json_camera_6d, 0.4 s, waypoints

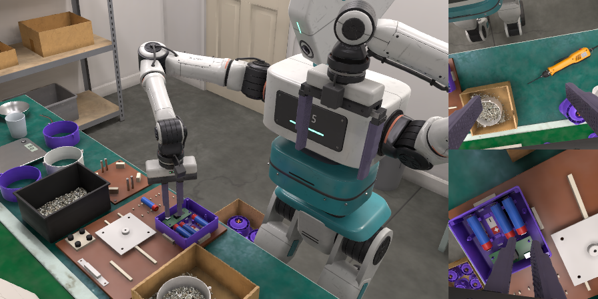R -142 172 1283, -2 84 54, -98 10 -20, 23. L 204 14 876, -3 84 54, 72 39 -57, 128. Base. Camera 928, 3 -84 -54
{"right": {"position": [-0.142, 0.172, 1.283], "rotation": [0.217, 0.536, -0.816, -0.976, 0.098, -0.195], "gripper": 0.023}, "left": {"position": [0.204, 0.014, 0.876], "rotation": [0.693, -0.376, 0.615, 0.720, 0.391, -0.573], "gripper": 0.128}, "base": [0.000, 0.000, 0.000]}

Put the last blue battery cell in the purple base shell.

{"right": {"position": [-0.166, 0.157, 1.309], "rotation": [-0.539, 0.451, -0.711, -0.842, -0.313, 0.440], "gripper": 0.023}, "left": {"position": [0.204, 0.013, 0.876], "rotation": [0.693, -0.375, 0.615, 0.720, 0.391, -0.573], "gripper": 0.128}, "base": [0.000, 0.000, 0.000]}
